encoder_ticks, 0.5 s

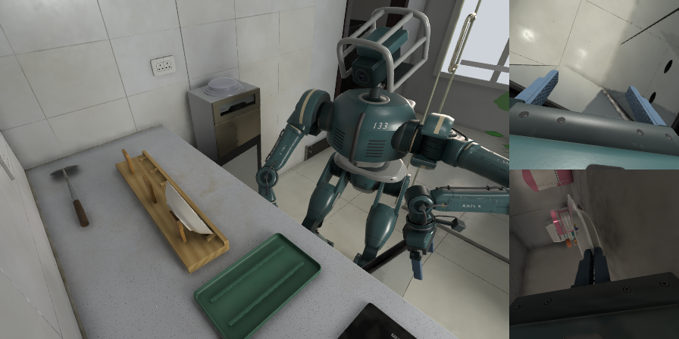R joints 47 13 -111 48 -41 -48 -131, 598 -122 60, 94 9 -32, -32 -3 -95, 4. L joints 96 66 -105 134 76 -99 -26, 331 308 341, 4 33 -94, 100 -6 2, 110. Torso joints 196. Base. Camera 1029 242 1057, -64 -50 -58, -59 81 -3
2578,2200,789,2597,1576,1504,558,4,3145,2803,855,3573,2916,920,1754,110,196,0,0,2048

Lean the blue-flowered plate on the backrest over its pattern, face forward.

2596,2290,803,2768,1627,1500,521,0,3145,2804,855,3574,2915,921,1754,110,196,0,0,2048
